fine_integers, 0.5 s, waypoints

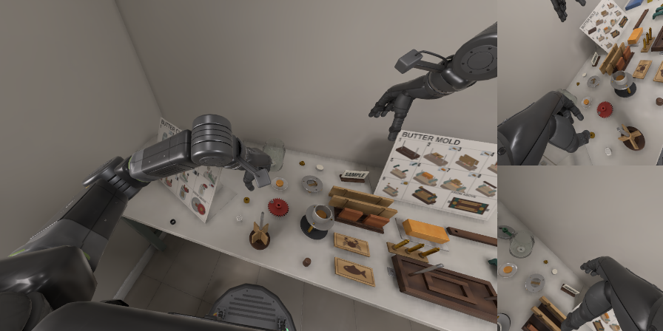R 517 -310 404, 0 0 -100, 100 -1 0, 96, tips 15 -12 123, 21 106 124, 4 106 125, -13 107 122, -28 104 102. L 363 22 284, 1 1 -100, -79 62 0, 12, tips 15 -27 124, 16 -64 125, 6 -44 74, -10 -41 66, -21 -40 59. Base. Head 7 46. Camera 73 8 653, 69 9 -72, 12 -99 0
51741,-30974,40356,-22275,-22146,20,9600,1502,-1206,12306,2111,10567,12423,396,10635,12531,-1254,10672,12161,-2815,10439,10221,36298,2213,28394,-13666,28186,21,1170,1533,-2707,12404,1557,-6359,12480,597,-4397,7440,-992,-4075,6598,-2143,-3951,5914,0,0,0,1236,7989

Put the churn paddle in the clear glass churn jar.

51752,-31006,40332,-22277,-22146,21,9600,1492,-1200,12307,2113,10562,12425,393,10631,12533,-1256,10666,12164,-2816,10434,10224,31761,-397,24831,-11771,29068,41,1327,1533,-2676,12478,1484,-6686,12541,589,-4421,7435,-998,-4110,6618,-2122,-3957,5905,0,0,0,1236,7963
